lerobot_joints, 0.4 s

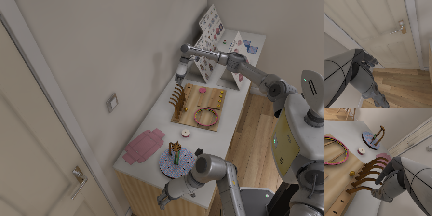R joints 36 72 -19 55 109 -88 -95, 584 -659 202, 16 -4 -99, 25 97 0, 5, tips 16 35 134, 17 66 135, 7 47 80, -11 43 71. L joints 70 72 -50 137 65 -100 92, 569 248 414, 0 0 -100, -96 -29 0, 104, tips 9 10 133, 25 -112 135, 6 -113 135, -11 -113 131. Torso joints 802. Base. Camera 531 625 1310, 11 -68 -73, -99 -8 -7
{"right_j1.pos": 35.5, "right_j2.pos": 72.0, "right_j3.pos": -18.6, "right_j4.pos": 55.5, "right_j5.pos": 108.5, "right_j6.pos": -88.4, "right_j7.pos": -94.6, "right_grip.pos": 5, "right_thumb_x.pos": 16.0, "right_thumb_y.pos": 34.8, "right_thumb_z.pos": 134.0, "right_index_x.pos": 17.1, "right_index_y.pos": 65.8, "right_index_z.pos": 135.2, "right_middle_x.pos": 7.2, "right_middle_y.pos": 46.8, "right_middle_z.pos": 79.9, "right_ring_x.pos": -10.7, "right_ring_y.pos": 43.5, "right_ring_z.pos": 70.9, "left_j1.pos": 70.3, "left_j2.pos": 71.9, "left_j3.pos": -50.2, "left_j4.pos": 136.8, "left_j5.pos": 65.1, "left_j6.pos": -100.5, "left_j7.pos": 92.2, "left_grip.pos": 100, "left_thumb_x.pos": 8.8, "left_thumb_y.pos": 9.9, "left_thumb_z.pos": 133.1, "left_index_x.pos": 24.9, "left_index_y.pos": -112.4, "left_index_z.pos": 134.9, "left_middle_x.pos": 6.5, "left_middle_y.pos": -112.6, "left_middle_z.pos": 135.3, "left_ring_x.pos": -11.3, "left_ring_y.pos": -113.2, "left_ring_z.pos": 131.3, "t1.pos": 802.1, "forward.pos": 0.0, "left.pos": 0.0, "turn_left.pos": 0.0}

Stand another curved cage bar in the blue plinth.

{"right_j1.pos": 34.5, "right_j2.pos": 70.1, "right_j3.pos": -18.7, "right_j4.pos": 53.6, "right_j5.pos": 107.5, "right_j6.pos": -87.2, "right_j7.pos": -96.9, "right_grip.pos": 5, "right_thumb_x.pos": 16.5, "right_thumb_y.pos": 35.6, "right_thumb_z.pos": 134.3, "right_index_x.pos": 16.8, "right_index_y.pos": 65.3, "right_index_z.pos": 134.6, "right_middle_x.pos": 7.1, "right_middle_y.pos": 46.8, "right_middle_z.pos": 80.0, "right_ring_x.pos": -10.5, "right_ring_y.pos": 43.5, "right_ring_z.pos": 70.8, "left_j1.pos": 70.2, "left_j2.pos": 71.9, "left_j3.pos": -50.1, "left_j4.pos": 136.9, "left_j5.pos": 65.1, "left_j6.pos": -100.5, "left_j7.pos": 92.2, "left_grip.pos": 100, "left_thumb_x.pos": 8.8, "left_thumb_y.pos": 9.9, "left_thumb_z.pos": 133.1, "left_index_x.pos": 24.9, "left_index_y.pos": -112.4, "left_index_z.pos": 134.9, "left_middle_x.pos": 6.5, "left_middle_y.pos": -112.6, "left_middle_z.pos": 135.3, "left_ring_x.pos": -11.3, "left_ring_y.pos": -113.2, "left_ring_z.pos": 131.3, "t1.pos": 802.1, "forward.pos": -0.1, "left.pos": 0.1, "turn_left.pos": 0.0}
